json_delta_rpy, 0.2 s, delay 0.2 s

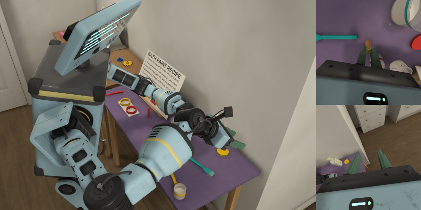R 557 -306 487, 80 16 -57, 21 -98 2, 50. L 469 116 70, -1 1 -100, -46 89 1, 15. Base. Camera 248 -935 1127, 7 79 -61, 100 -8 0

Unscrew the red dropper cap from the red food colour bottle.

{"left": {"grip": 0.30}}
